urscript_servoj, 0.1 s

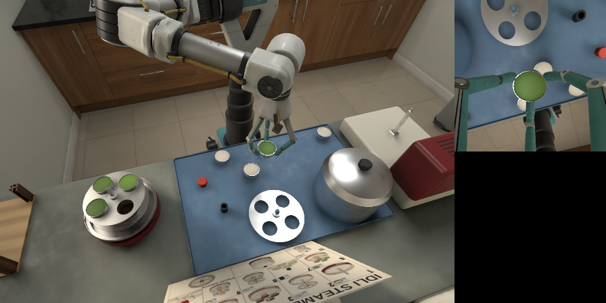R joints 117 42 -114 93 -73 82 11, 539 -156 168, 0 0 -100, -81 -59 0, 48, tips 0 -31 199, 27 15 199, -26 15 199. Torso joints 339. Base. Camera 922 -424 734, -58 22 -79, 36 93 -1
servoj([2.0346, 0.7266, -1.9810, 1.6312, -1.2706, 1.4323, 0.1940])
rq_move(185)
set_thumb([0.000, -0.031, 0.199])
set_index([0.027, 0.015, 0.199])
set_middle([-0.026, 0.015, 0.199])
set_torso([0.339])
set_base([0.000, 0.000, 0.0000])

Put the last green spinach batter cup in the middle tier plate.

servoj([2.0617, 0.8681, -2.0073, 1.6261, -1.2974, 1.4731, 0.0815])
rq_move(206)
set_thumb([0.000, -0.022, 0.197])
set_index([0.016, 0.007, 0.196])
set_middle([-0.016, 0.008, 0.196])
set_base([0.000, 0.000, -0.0001])
